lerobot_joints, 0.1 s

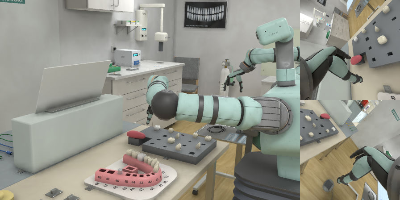R joints 76 136 -55 137 125 -59 39, 350 -369 246, -1 -1 -100, 99 11 -1, 48, tips 13 -2 104, 13 80 105, 5 37 62. L joints 91 58 -70 100 95 -62 17, 579 91 160, 26 12 -96, -48 88 -2, 45, tips 13 1 105, 13 -77 107, 5 -37 63. Torso joints 218. Base. Camera -104 1231 556, 50 -84 -23, -86 -52 2
{"right_j1.pos": 75.8, "right_j2.pos": 135.7, "right_j3.pos": -55.1, "right_j4.pos": 137.0, "right_j5.pos": 125.3, "right_j6.pos": -59.3, "right_j7.pos": 39.1, "right_grip.pos": 60, "right_thumb_x.pos": 12.9, "right_thumb_y.pos": -2.3, "right_thumb_z.pos": 104.1, "right_index_x.pos": 12.9, "right_index_y.pos": 80.4, "right_index_z.pos": 105.3, "right_middle_x.pos": 5.2, "right_middle_y.pos": 36.5, "right_middle_z.pos": 62.1, "left_j1.pos": 90.9, "left_j2.pos": 57.9, "left_j3.pos": -69.7, "left_j4.pos": 99.7, "left_j5.pos": 94.9, "left_j6.pos": -61.8, "left_j7.pos": 17.1, "left_grip.pos": 56, "left_thumb_x.pos": 12.9, "left_thumb_y.pos": 0.5, "left_thumb_z.pos": 104.6, "left_index_x.pos": 13.2, "left_index_y.pos": -77.1, "left_index_z.pos": 107.1, "left_middle_x.pos": 4.9, "left_middle_y.pos": -36.7, "left_middle_z.pos": 62.5, "t1.pos": 218.2, "forward.pos": 0.0, "left.pos": 0.0, "turn_left.pos": 0.0}

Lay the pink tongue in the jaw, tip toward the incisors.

{"right_j1.pos": 75.8, "right_j2.pos": 135.7, "right_j3.pos": -55.2, "right_j4.pos": 136.9, "right_j5.pos": 125.3, "right_j6.pos": -59.3, "right_j7.pos": 39.1, "right_grip.pos": 60, "right_thumb_x.pos": 12.9, "right_thumb_y.pos": -2.2, "right_thumb_z.pos": 104.2, "right_index_x.pos": 13.0, "right_index_y.pos": 80.5, "right_index_z.pos": 105.3, "right_middle_x.pos": 4.8, "right_middle_y.pos": 36.7, "right_middle_z.pos": 61.6, "left_j1.pos": 89.1, "left_j2.pos": 50.3, "left_j3.pos": -68.2, "left_j4.pos": 88.4, "left_j5.pos": 95.5, "left_j6.pos": -58.0, "left_j7.pos": -0.7, "left_grip.pos": 47, "left_thumb_x.pos": 12.9, "left_thumb_y.pos": -12.5, "left_thumb_z.pos": 105.6, "left_index_x.pos": 13.2, "left_index_y.pos": -72.0, "left_index_z.pos": 108.1, "left_middle_x.pos": 4.9, "left_middle_y.pos": -36.7, "left_middle_z.pos": 61.5, "t1.pos": 218.2, "forward.pos": 0.0, "left.pos": -0.1, "turn_left.pos": 0.0}
